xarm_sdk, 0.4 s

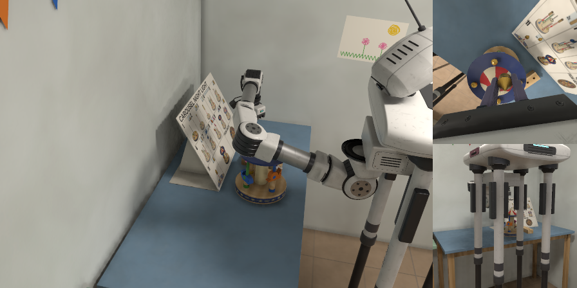R 627 -341 1099, 0 0 -100, 81 -58 0, 27. Base. Camera 462 1148 1912, 17 -84 -51, -98 -21 3
arm.set_servo_cartesian([627.5, -341.0, 1099.4, -179.9, 0.1, 54.6])
arm.set_gripper_position(212)
base.move(0.0, 0.0, 0.0)

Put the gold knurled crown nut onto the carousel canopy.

arm.set_servo_cartesian([574.8, -374.2, 1099.8, -180.0, 0.3, 58.7])
arm.set_gripper_position(0)
base.move(0.0, 0.1, 0.0)
